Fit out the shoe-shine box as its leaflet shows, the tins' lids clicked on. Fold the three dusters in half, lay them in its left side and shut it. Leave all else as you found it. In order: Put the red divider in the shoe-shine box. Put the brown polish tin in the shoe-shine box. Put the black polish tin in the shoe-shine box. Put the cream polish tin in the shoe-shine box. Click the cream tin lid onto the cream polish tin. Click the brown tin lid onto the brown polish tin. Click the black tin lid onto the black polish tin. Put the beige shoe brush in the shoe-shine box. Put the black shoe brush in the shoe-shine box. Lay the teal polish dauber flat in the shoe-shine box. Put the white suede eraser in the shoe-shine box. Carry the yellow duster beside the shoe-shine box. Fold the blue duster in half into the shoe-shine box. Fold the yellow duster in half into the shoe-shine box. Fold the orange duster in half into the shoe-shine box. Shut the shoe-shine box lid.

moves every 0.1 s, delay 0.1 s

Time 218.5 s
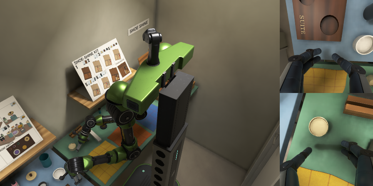C541 R400839494468594510527499596076t500453645i512546646m488546647e506785530 L409823421498600496423501564028t500523645i512479646m488478647e494793454

hold
hold
R496501499
R489502497499500499500
R480503497499499497500
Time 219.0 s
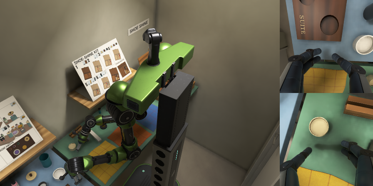C541 R399840494468594509527500596076t500453645i512546646m488546647e504784530 L409823421498600496423501564028t500523645i512479646m488478647e494793454

R474504497498498496500t500503500i500497500m500497500
R470504500498498495500t500504500i500496500
R470503503498498495500t500503500m500497500
R475502505499498495500t500503500m500498500
